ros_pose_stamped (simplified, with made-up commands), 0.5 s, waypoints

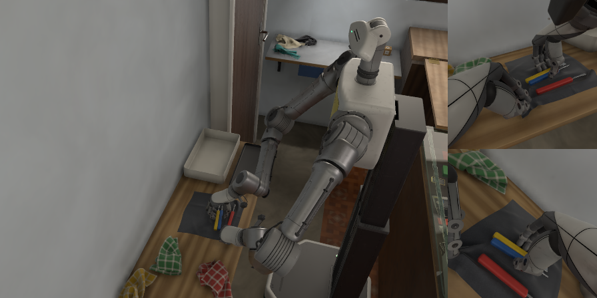R 502 168 21, 0 1 -100, 98 20 0, 24, tips 15 31 134, 24 72 135, 7 72 136, -11 70 131. L 419 262 29, 5 -42 -91, -100 -1 -5, 0, tips 18 -46 133, 26 -56 136, 6 -54 135, -11 -55 131. Base. Camera 178 1222 1371, 21 -72 -66, -96 -29 1
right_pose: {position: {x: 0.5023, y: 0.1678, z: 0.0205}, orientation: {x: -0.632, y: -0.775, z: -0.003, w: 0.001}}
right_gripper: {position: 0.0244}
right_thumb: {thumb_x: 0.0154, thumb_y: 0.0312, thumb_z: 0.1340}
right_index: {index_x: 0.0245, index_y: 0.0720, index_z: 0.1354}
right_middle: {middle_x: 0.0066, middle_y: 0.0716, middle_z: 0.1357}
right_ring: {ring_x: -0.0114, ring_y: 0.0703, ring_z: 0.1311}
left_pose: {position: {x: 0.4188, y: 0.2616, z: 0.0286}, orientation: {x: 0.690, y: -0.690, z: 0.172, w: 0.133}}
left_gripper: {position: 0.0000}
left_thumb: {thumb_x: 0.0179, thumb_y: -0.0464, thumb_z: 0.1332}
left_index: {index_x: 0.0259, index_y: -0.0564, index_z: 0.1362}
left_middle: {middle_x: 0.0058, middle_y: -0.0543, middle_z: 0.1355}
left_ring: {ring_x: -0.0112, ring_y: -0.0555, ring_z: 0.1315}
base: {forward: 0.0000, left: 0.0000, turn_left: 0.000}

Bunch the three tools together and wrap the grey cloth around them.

right_pose: {position: {x: 0.4915, y: 0.1696, z: 0.0195}, orientation: {x: -0.699, y: -0.715, z: -0.002, w: -0.002}}
right_gripper: {position: 0.0098}
right_thumb: {thumb_x: 0.0154, thumb_y: 0.0362, thumb_z: 0.1332}
right_index: {index_x: 0.0249, index_y: 0.0695, index_z: 0.1353}
right_middle: {middle_x: 0.0065, middle_y: 0.0692, middle_z: 0.1351}
left_pose: {position: {x: 0.4189, y: 0.2618, z: 0.0285}, orientation: {x: 0.690, y: -0.690, z: 0.172, w: 0.133}}
left_thumb: {thumb_x: 0.0181, thumb_y: -0.0495, thumb_z: 0.1324}
left_index: {index_x: 0.0253, index_y: -0.0538, index_z: 0.1354}
left_middle: {middle_x: 0.0058, middle_y: -0.0538, middle_z: 0.1353}
left_ring: {ring_x: -0.0111, ring_y: -0.0557, ring_z: 0.1315}
